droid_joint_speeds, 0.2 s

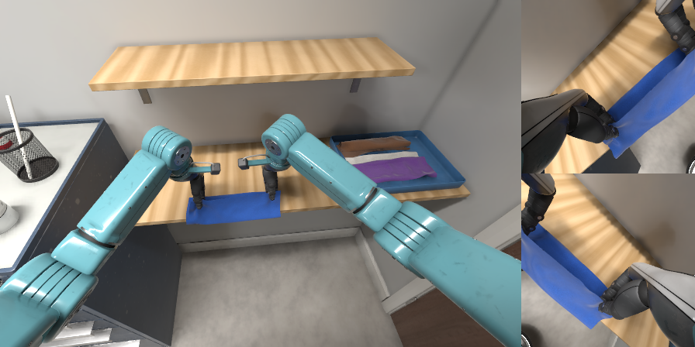R joints 52 10 -46 80 28 -95 42, 527 -83 50, -35 0 -94, 94 0 -35, 0, tips 13 40 124, 20 48 125, 2 47 125. L joints 47 11 -39 83 24 -96 35, 524 111 46, -36 0 -93, -93 1 36, 0, tips 16 -41 125, 21 -52 126, 5 -48 126. Torso joints 328. Base. Camera 140 -9 563, 67 -8 -74, -12 -99 0

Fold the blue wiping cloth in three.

[0.17, -0.16, 0.01, -0.57, 0.14, 0.10, -0.17, 1.00, 0.000, 0.000, 0.000, 0.000, 0.000, 0.000, 0.000, 0.000, 0.000, 0.21, -0.04, -0.10, -0.46, 0.24, 0.10, -0.08, 1.00, 0.000, 0.000, 0.000, 0.000, 0.000, 0.000, 0.000, 0.000, 0.000, 0.000, 0.000, 0.000, 0.00]
